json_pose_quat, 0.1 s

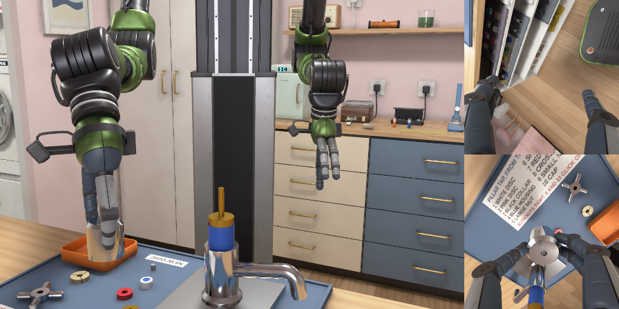R 704 -148 139, 0 0 -100, -91 -42 -1, 39, tips 0 -27 144, 12 28 146, -12 29 147. L 253 220 84, 44 0 -90, -90 0 -44, 126, tips 0 75 145, 12 -74 147, -12 -74 147. Base. Camera 1268 41 375, -97 -3 -22, -3 100 0
{"right": {"position": [0.704, -0.148, 0.139], "rotation": [0.003, -0.844, 0.536, -0.001], "gripper": 0.039, "thumb": [0.000, -0.027, 0.144], "index": [0.012, 0.028, 0.146], "middle": [-0.012, 0.029, 0.147]}, "left": {"position": [0.253, 0.220, 0.084], "rotation": [0.159, -0.689, 0.689, -0.160], "gripper": 0.126, "thumb": [0.000, 0.075, 0.145], "index": [0.012, -0.074, 0.147], "middle": [-0.012, -0.074, 0.147]}, "base": [0.000, 0.000, 0.000]}

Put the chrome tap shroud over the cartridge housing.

{"right": {"position": [0.690, -0.092, 0.199], "rotation": [0.003, -0.860, 0.510, 0.000], "gripper": 0.024, "thumb": [0.000, 0.008, 0.126], "index": [0.012, -0.004, 0.134], "middle": [-0.012, -0.003, 0.135]}, "left": {"position": [0.254, 0.220, 0.084], "rotation": [0.158, -0.689, 0.689, -0.160]}}
